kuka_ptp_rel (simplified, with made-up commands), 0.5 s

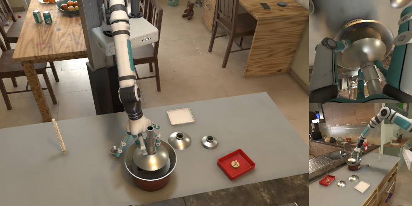R joints 20 50 85 19 31 -47, 711 -192 168, 31 6 -95, 93 19 31, 85, tips 0 -52 147, 113 -37 129, 28 41 146, -28 42 146, -113 -37 129. Torso joints 839. Base. Camera 1384 -542 1096, -64 38 -67, 51 86 0

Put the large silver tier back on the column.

PTP_REL {A1 0.25, A2 -0.37, A3 1.05, A4 0.49, A5 -0.58, A6 -0.77}
GRIP(94.7)
SET_thumb({thumb_x 0.0, thumb_y -3.4, thumb_z 0.0})
SET_middle({middle_x 5.2, middle_y 3.9, middle_z 1.3})
SET_ring({ring_x -4.5, ring_y 3.6, ring_z 1.0})
